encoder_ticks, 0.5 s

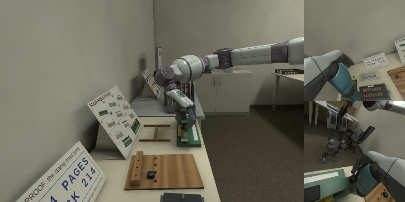R joints 106 59 -89 90 122 -85 -98, 655 -318 121, 2 1 -100, -57 82 0, 37, tips 21 30 154, 33 86 154, 9 87 154. L joints 136 41 -71 99 76 -103 61, 726 150 588, 0 0 -100, -99 -12 0, 119, tips 22 14 152, 30 -130 154, 6 -130 154. Torso joints 449. Camera 868 541 479, -7 -96 -26, -100 8 -4
3258,2720,1037,3077,3434,1079,935,37,21,30,154,33,86,154,9,87,154,3599,2510,1238,3180,2915,876,2738,119,22,14,152,30,-130,154,6,-130,154,449

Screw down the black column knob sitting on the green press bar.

3259,2713,1036,3071,3433,1069,935,27,21,36,153,33,81,155,9,82,154,3599,2510,1239,3180,2916,876,2738,119,22,14,152,30,-130,154,6,-130,154,449
